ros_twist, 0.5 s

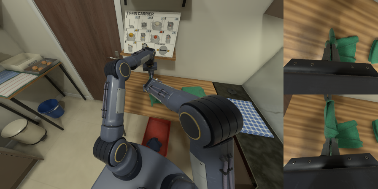R 523 218 211, 64 24 -73, 47 -87 12, 4. L 675 299 209, 27 1 -96, 47 -87 12, 3. Base. Head 29 49. Camera 42 39 719, 58 32 -75, 48 -88 0

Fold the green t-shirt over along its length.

right_twist: {linear: {x: -0.048, y: 0.092, z: -0.017}, angular: {x: -0.19, y: -0.09, z: 0.00}}
right_gripper: {position: 0.006}
left_twist: {linear: {x: -0.050, y: 0.093, z: -0.016}, angular: {x: -0.20, y: -0.11, z: 0.00}}
left_gripper: {position: 0.006}
cmd_vel: {linear: {x: 0.000, y: 0.000}, angular: {z: 0.000}}
head: {pan: 0.00, tilt: 0.00}
